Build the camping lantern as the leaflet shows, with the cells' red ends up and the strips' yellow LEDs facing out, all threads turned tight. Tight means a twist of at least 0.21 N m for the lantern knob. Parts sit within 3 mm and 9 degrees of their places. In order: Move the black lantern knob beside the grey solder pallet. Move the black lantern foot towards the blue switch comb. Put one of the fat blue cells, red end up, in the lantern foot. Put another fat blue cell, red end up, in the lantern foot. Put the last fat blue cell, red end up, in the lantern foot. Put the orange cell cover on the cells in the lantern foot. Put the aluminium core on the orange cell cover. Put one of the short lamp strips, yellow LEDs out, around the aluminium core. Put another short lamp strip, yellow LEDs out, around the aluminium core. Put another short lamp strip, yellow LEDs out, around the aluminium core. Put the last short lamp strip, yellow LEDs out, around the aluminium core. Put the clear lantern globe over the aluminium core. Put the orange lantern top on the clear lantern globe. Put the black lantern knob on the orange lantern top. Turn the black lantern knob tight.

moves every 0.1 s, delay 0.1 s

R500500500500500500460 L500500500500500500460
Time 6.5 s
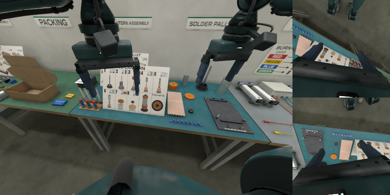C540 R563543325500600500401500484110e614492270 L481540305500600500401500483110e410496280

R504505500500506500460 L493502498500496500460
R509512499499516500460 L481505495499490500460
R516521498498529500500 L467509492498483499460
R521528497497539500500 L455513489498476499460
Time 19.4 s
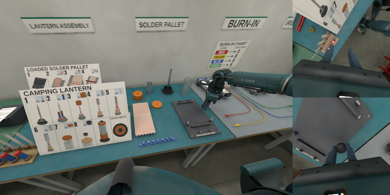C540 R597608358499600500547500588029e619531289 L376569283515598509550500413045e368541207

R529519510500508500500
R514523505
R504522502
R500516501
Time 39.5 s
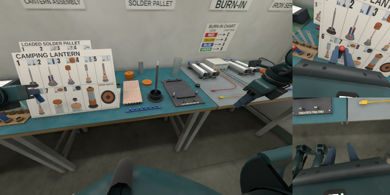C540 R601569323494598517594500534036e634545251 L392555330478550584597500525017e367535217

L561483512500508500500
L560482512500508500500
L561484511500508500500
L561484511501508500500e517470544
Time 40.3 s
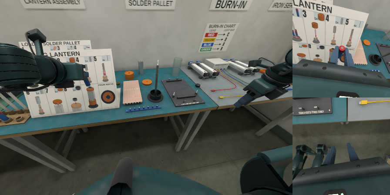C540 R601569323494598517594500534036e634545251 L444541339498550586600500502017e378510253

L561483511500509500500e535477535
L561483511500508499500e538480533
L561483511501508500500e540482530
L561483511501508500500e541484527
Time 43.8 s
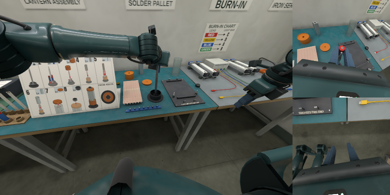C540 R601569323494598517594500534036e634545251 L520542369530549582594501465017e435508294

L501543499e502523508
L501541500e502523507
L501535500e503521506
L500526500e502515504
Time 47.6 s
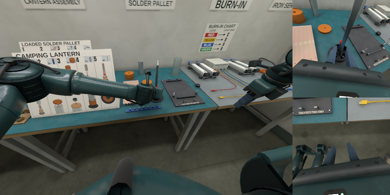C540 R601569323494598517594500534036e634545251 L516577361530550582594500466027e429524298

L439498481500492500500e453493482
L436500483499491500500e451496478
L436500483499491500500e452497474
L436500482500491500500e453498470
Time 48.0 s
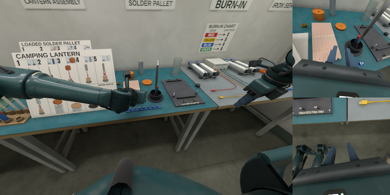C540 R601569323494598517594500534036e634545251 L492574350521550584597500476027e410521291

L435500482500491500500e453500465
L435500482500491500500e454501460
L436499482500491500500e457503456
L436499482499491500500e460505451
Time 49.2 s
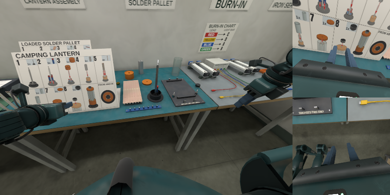C540 R601569323494598517594500534036e634545251 L410572328489550586599500513027e367534225

L437499481500492500500
L437500481500491500500
L437500482500491500500e511517466
L437499482500491500500
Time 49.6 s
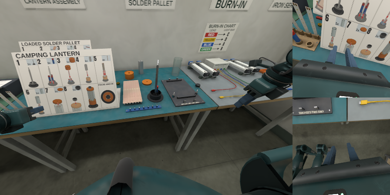C540 R601569323494598517594500534036e634545251 L387572321480550584597500523027e369542204

L437499482500492500500
L439500481499492501500
L447499484500493501500
L461499488500494500500
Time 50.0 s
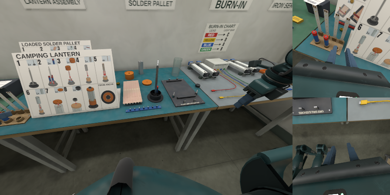C540 R601569323494598517594500534036e634545251 L357572313469550580593500536027e373546193

L476500493500496500500
L490500497e501504499
hold
R500500500
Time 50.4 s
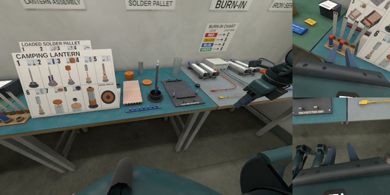C540 R601569323494598517594500534036e634545251 L345572310464550579591500542027e374547191

hold
hold
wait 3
L498508507500500500509
L495516515
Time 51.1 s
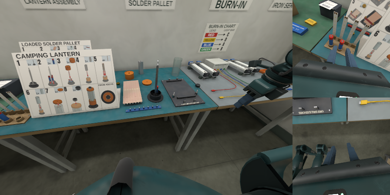C540 R601569323494598517594500534036e634545251 L345572310464550579591500542027e374547191

L492518520
L490513521
L491508519
L493504515
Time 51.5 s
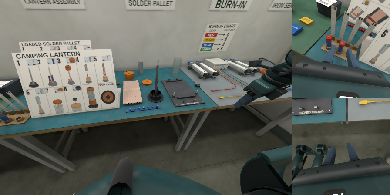C540 R601569323494598517594500534036e634545251 L342578317464550579591500542036e371544199

L496501508
L499500502
hold
hold
hold
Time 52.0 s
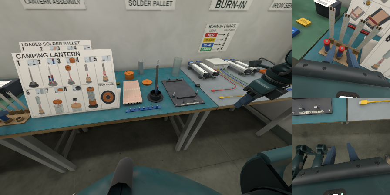C540 R601569323494598517594500534036e634545251 L340579321464550579591500542036e369542204

hold
L500500500500500500477
hold
hold
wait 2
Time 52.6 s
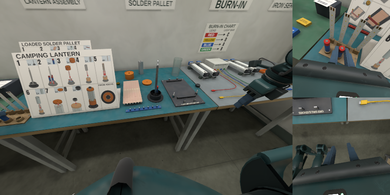C540 R601569323494598517594500534036e634545251 L340579321464550579591500542018e369542204

hold
L500494500500500500495
L500484500
L503472501
L507465501500501500500
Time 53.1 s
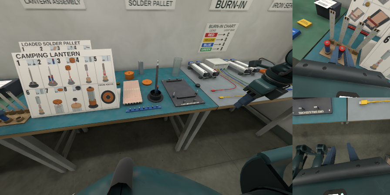C540 R601569323494598517594500534036e634545251 L340576321464550579591500542017e369542203

L523467504500505500500
L545477507500509500500
L561485509500512500500e500502501
L566488509500513500500
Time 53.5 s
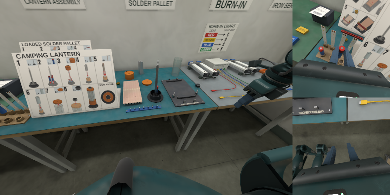C540 R601569323494598517594500534036e634545251 L351564323469550581593500536017e369542203

L567488509501514500500
L567489508500514500500
L566488508500513500500
L567488509500513500500
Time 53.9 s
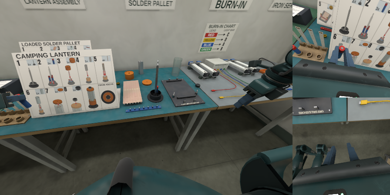C540 R601569323494598517594500534036e634545251 L379559326485550585599500517017e368540206

L567490509500513500500
L566491510500514499500
L566493512500514499500
L566496513500514500500e502476543
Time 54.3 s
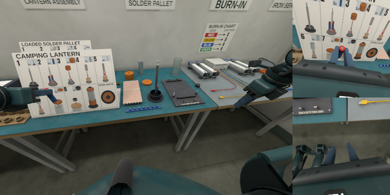C540 R601569323494598517594500534036e634545251 L404555329499550587600500500017e367535218

L566499515500513500500
L564501517501513500500
L564505519500514500500
L563507520500514500500e520485555
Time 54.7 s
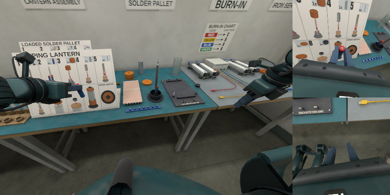C540 R601569323494598517594500534036e634545251 L432553335517550585598500481017e369525238

L563510522500513500500e524487555
L561512523501513500500e529495554
L560513524501513500500e530500550
L560514524500513500500e533502547
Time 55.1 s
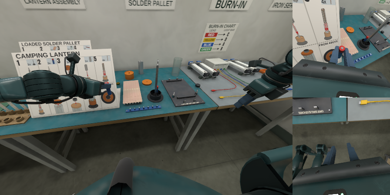C540 R601569323494598517594500534036e634545251 L459557343533551580592500462017e379520262

L560514525500513500500e536505544
L560514525501513500500e539504540
L558513524501513500500e542504536
L557513524500513500500e545503532
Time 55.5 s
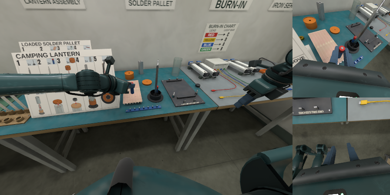C540 R601569323494598517594500534036e634545251 L489564354550550571582500443017e396521281

L549511521500511500500e541501525
L536508516501508500500e533499517
L521504510501505499500e520498509
L508501505e509500504
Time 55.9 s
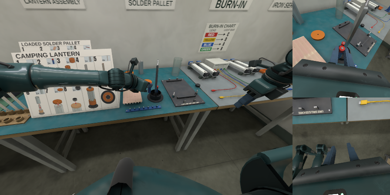C540 R601569323494598517594500534036e634545251 L509569361560551562572500431017e413521292

Le501502501
hold
hold
L501503502500500501500
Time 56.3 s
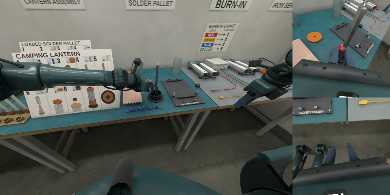C540 R601569323494598517594500534036e634545251 L513569363562550561570499429017e415522293

L502507503
L502508502
L501508501
L500508500
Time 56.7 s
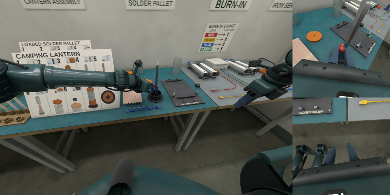C540 R601569323494598517594500534036e634545251 L513572364562550561570500429017e416523294

L500509500
L499510500
L499512500
L499513501
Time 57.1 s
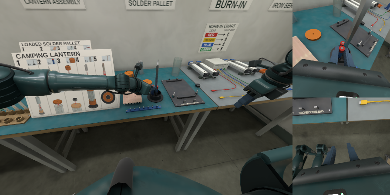C540 R601569323494598517594500534036e634545251 L513575364562550561570500429017e416527295

L499512500
L499507500e501504501
Le500500500
hold
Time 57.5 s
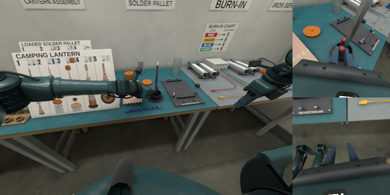C540 R601569323494598517594500534036e634545251 L513580364562550561570500429017e416531295

hold
L500502500500500501510
hold
hold
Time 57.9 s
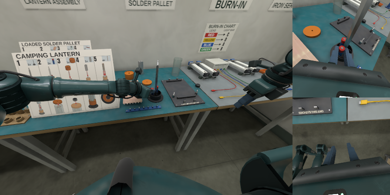C540 R601569323494598517594500534036e634545251 L513580364562550561570500429022e416531295

L500499500
L499498499
L493495492
L484490485
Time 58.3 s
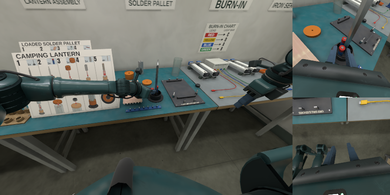C540 R601569323494598517594500534036e634545251 L513580364561550561570500429027e416531295

L474486478500499499500e470491484
L467484475
L456487477500497500500
L445491481500494500500e456494466
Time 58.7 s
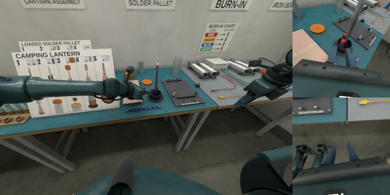C540 R601569323494598517594500534036e634545251 L503574355561550561571500429027e404528288

L440494483500493500500e457494461
L440494483499493500500e460493457
L440494483499493500500e463494453
L439494483500493500500e467495450
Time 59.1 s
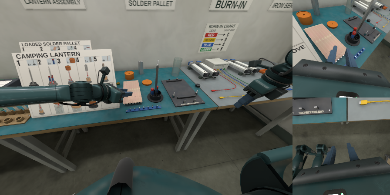C540 R601569323494598517594500534036e634545251 L482572349556550566576500435027e385526272

L439494483500493500500e471495447
L439493483499493500500e476493445
L440494484499493499500e480500445
L439494484500493499500e482512442
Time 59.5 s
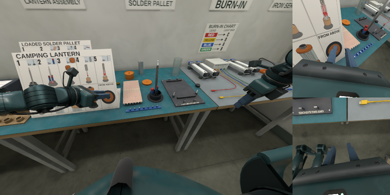C540 R601569323494598517594500534036e634545251 L452568341548550572583500445027e373523250

L439496483500493500500e486523443
L439497483500493500500
L439498483500493500500
L439499483500493500500
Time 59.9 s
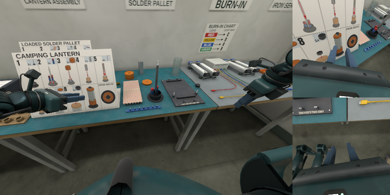C540 R601569323494598517594500534036e634545251 L426566334540550577589500454027e367531226

L438501483499493501500
L439502483500493501500
L439503483500493500500e507518469
L439504483500493500500e507517476
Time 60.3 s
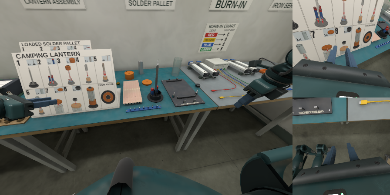C540 R601569323494598517594500534036e634545251 L400566327532550581593500463027e368540208

L439505484500493500500e507516481
L439505483500493500500e506512486
L439505483500493500500e505509489
L439506483500493501500e503507494
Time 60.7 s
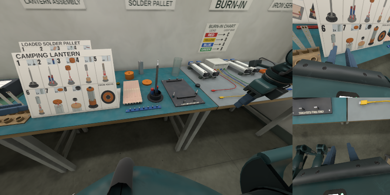C540 R601569323494598517594500534036e634545251 L374568320524550583596500473027e371547199

L439506483500493501500e501505499
L439506482500493500500e500503501
L440506483500493500500e499501504
L445505485499493500500e497498508
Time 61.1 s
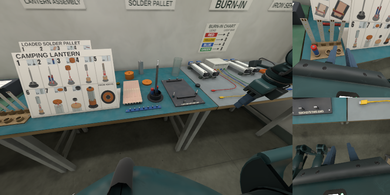C540 R601569323494598517594500534036e634545251 L348570312515550585598500482027e372549198

L456504488499494500500
L470503491500496501500
L484501496500498501500
hold
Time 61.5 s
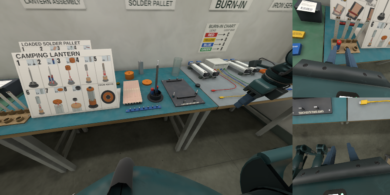C540 R601569323494598517594500534036e634545251 L330572308509550586599499490027e371548201

hold
hold
L501509507500500500509
L502517515
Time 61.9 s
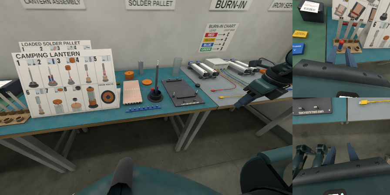C540 R601569323494598517594500534036e634545251 L327572307508550586600500491027e370548201

L502517521
L501512523
L501507521
L501504516
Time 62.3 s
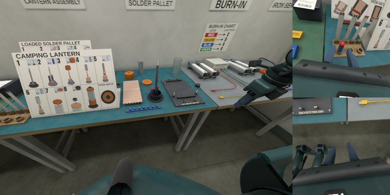C540 R601569323494598517594500534036e634545251 L328578315509550586600500490036e368543207

L501502508
L500501502500499500500
hold
hold
